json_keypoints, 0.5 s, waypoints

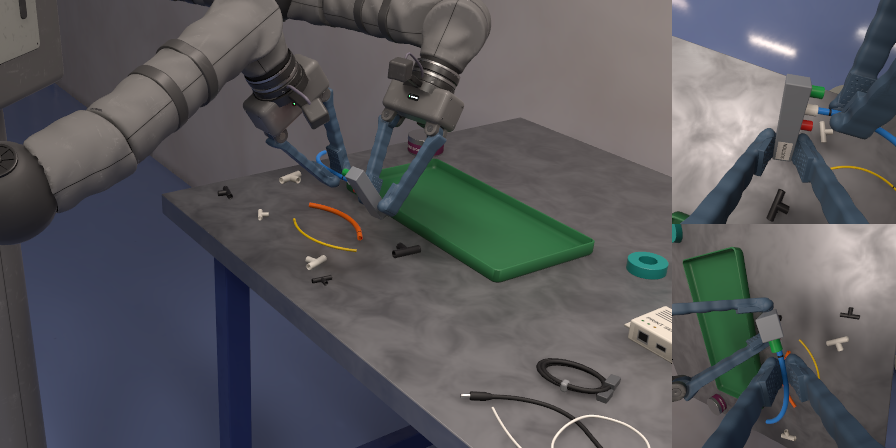R 574 13 995, 32 44 -84, -51 -67 -55, 5. L 636 20 959, -27 -47 -84, -87 50 0, 18. Camera 869 -1079 1446, -23 88 -42, 96 27 3
{"right": {"points": [534.5, -39.8, 1095.3, 579.7, 21.0, 1001.5, 567.3, 4.6, 988.1]}, "left": {"points": [668.5, 76.0, 1060.2, 619.4, 29.2, 959.4, 652.6, 10.2, 959.3]}}

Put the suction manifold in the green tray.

{"right": {"points": [545.8, -46.7, 1094.9, 590.9, 12.5, 1000.3, 580.8, -0.8, 989.3]}, "left": {"points": [668.6, 76.1, 1060.4, 627.4, 24.9, 959.5, 644.7, 14.9, 959.4]}}
